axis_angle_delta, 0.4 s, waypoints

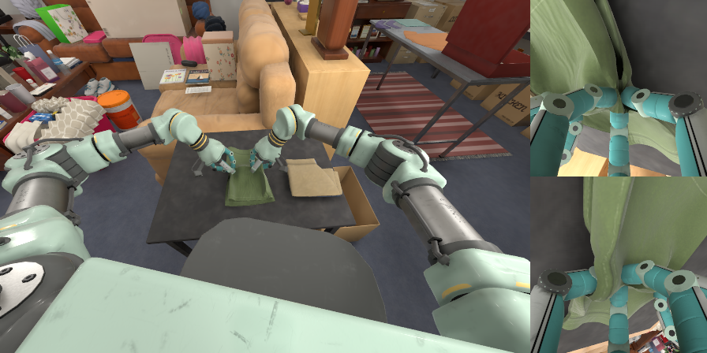R 515 136 43, -13 47 -87, -23 84 49, 3, tips 0 -9 144, 8 5 143, -9 6 143. L 494 220 42, 13 -47 -87, -23 84 -49, 3, tips 0 11 143, 8 -4 143, -8 -4 143. Base. Camera 99 16 562, 59 11 -80, 19 -98 0

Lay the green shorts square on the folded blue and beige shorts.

right position: 1.2 -0.5 15.2; rotation: 0.97 0.25 0.00 24.7; gripper: 1.1; thumb: 0.0 1.9 -1.2; index: -2.1 -1.3 -1.6; middle: 2.3 -1.3 -1.7
left position: 1.0 -0.1 15.3; rotation: -0.97 -0.26 -0.01 25.2; gripper: 1.0; thumb: 0.0 -1.7 -1.0; index: -2.3 1.3 -1.7; middle: 2.3 1.2 -1.7
